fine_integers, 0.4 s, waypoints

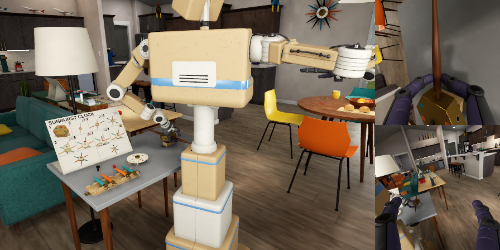R 235 -453 494, 54 83 -14, 79 -56 -27, 126, tips 0 -74 146, 0 74 147. L 263 273 62, 57 -21 -79, -75 27 -61, 8, tips 0 12 145, 0 -13 146. Base. Camera -1069 -385 637, 87 38 -31, 40 -92 -2
23484,-45286,49377,-17947,-6764,-13431,12610,0,-7438,14612,0,7362,14675,26298,27254,6248,-15390,21873,-7491,819,0,1215,14462,0,-1264,14628,0,0,0

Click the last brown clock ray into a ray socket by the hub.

23435,-45367,49358,-17953,-6777,-13436,12610,0,-7436,14613,0,7360,14675,26648,28248,6272,-15406,21844,-7465,0,0,-2294,12159,0,3830,10130,-6,-19,-2
